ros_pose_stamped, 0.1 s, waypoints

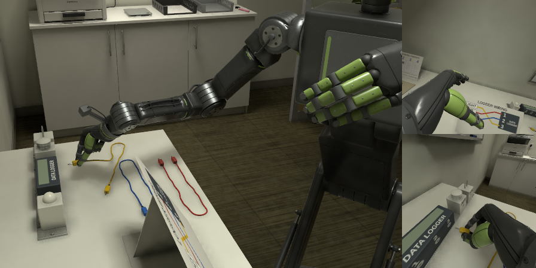R 383 -664 68, 44 -25 -86, -49 -87 0, 3, tips 17 32 124, 16 56 126, 6 45 63, -10 43 56, -22 42 51. L 528 72 492, 4 -76 -65, -98 8 -16, 96, tips 15 12 123, 21 -106 124, 4 -106 125, -13 -107 122, -28 -104 102. Base. Camera 1120 249 719, -75 -49 -45, -56 83 2
right_pose: {position: {x: 0.3827, y: -0.6637, z: 0.0678}, orientation: {x: 0.934, y: -0.242, z: 0.256, w: 0.068}}
right_gripper: {position: 0.0029}
right_thumb: {thumb_x: 0.0165, thumb_y: 0.0324, thumb_z: 0.1243}
right_index: {index_x: 0.0162, index_y: 0.0555, index_z: 0.1258}
right_middle: {middle_x: 0.0062, middle_y: 0.0450, middle_z: 0.0629}
right_ring: {ring_x: -0.0104, ring_y: 0.0428, ring_z: 0.0557}
right_little: {little_x: -0.0217, little_y: 0.0417, little_z: 0.0511}
left_pose: {position: {x: 0.5278, y: 0.0724, z: 0.4923}, orientation: {x: 0.587, y: -0.691, z: 0.336, w: 0.255}}
left_gripper: {position: 0.0960}
left_thumb: {thumb_x: 0.0150, thumb_y: 0.0120, thumb_z: 0.1231}
left_index: {index_x: 0.0211, index_y: -0.1056, index_z: 0.1242}
left_middle: {middle_x: 0.0040, middle_y: -0.1062, middle_z: 0.1253}
left_ring: {ring_x: -0.0126, ring_y: -0.1069, ring_z: 0.1215}
left_little: {little_x: -0.0281, little_y: -0.1044, little_z: 0.1022}
base: {forward: 0.0000, left: 0.0000, turn_left: 0.000}

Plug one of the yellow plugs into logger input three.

right_pose: {position: {x: 0.3832, y: -0.6686, z: 0.0595}, orientation: {x: 0.923, y: -0.282, z: 0.252, w: 0.079}}
right_gripper: {position: 0.0000}
right_thumb: {thumb_x: 0.0166, thumb_y: 0.0439, thumb_z: 0.1212}
right_index: {index_x: 0.0181, index_y: 0.0440, index_z: 0.1216}
right_middle: {middle_x: 0.0062, middle_y: 0.0450, middle_z: 0.0628}
right_ring: {ring_x: -0.0105, ring_y: 0.0424, ring_z: 0.0558}
right_little: {little_x: -0.0210, little_y: 0.0409, little_z: 0.0517}
left_pose: {position: {x: 0.5277, y: 0.0718, z: 0.4924}, orientation: {x: 0.587, y: -0.691, z: 0.336, w: 0.254}}
base: {forward: 0.0000, left: 0.0000, turn_left: 0.001}
